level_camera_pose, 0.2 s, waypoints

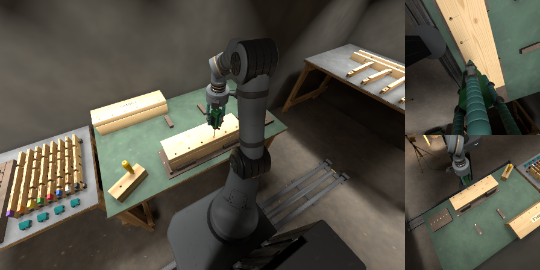R 65 597 568, 0 100 0, -75 0 66, 49. Base. Camera 867, 0 78 62, 100 0 0
R516649392500600500425500566049 B500500500

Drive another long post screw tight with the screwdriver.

R516651392499600499425500566040
